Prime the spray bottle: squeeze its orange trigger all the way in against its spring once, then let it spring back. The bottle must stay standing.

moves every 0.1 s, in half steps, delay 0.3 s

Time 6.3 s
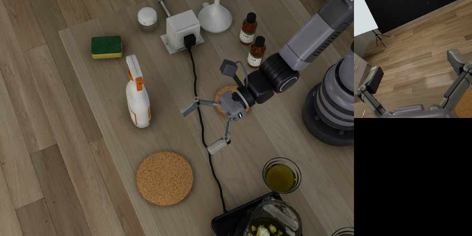C562 R511709353419528448452518586092

hold
R498508512
R493518531504502499500
R486532556507504497500
R482546578509506495500
R481554588509508493500
R480558592509508493500
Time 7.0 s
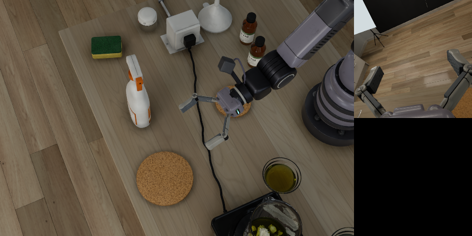C562 R509714362418531451454516587092

R482558592511506494500
R482558592511506494500
R480558590509506493500
R480562590509506493500
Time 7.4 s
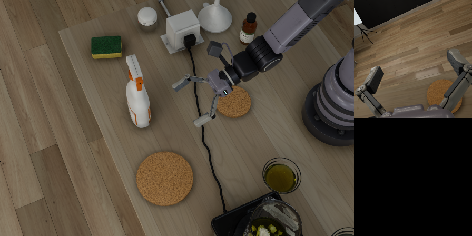C562 R505726382418538458459512590092

R481560588509506493500
R479560588509506493500
R477562585509506495500
R475564585509506495500
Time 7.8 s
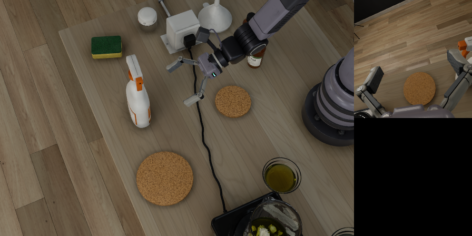C562 R501740401418545464463507593092

R474558579507506495500
R476552569507506495500
R481542553
R485530538504502499500
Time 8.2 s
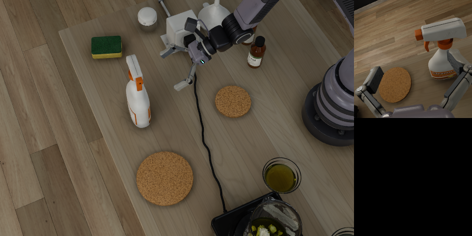C562 R495753419419550470467503594092

R490518523
hold
hold
hold
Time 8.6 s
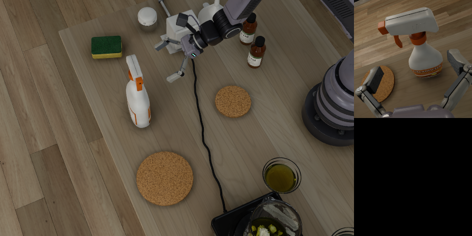C562 R493758426419551472468501595092

hold
R486508489500500498500
R469518478
R456524474
R450528475500502500493
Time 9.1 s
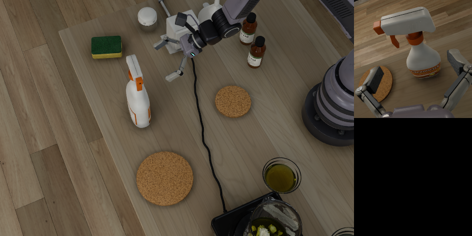C562 R491759425419552472468501595092

R451528479
R456526482500500500486
R467522490
R477516492
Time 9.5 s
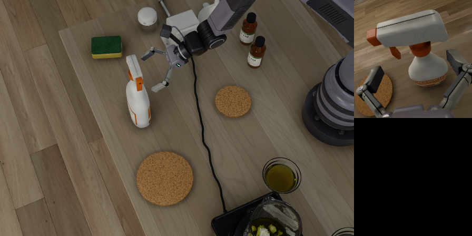C562 R481765420419552473469501595086

R487508496
hold
hold
hold
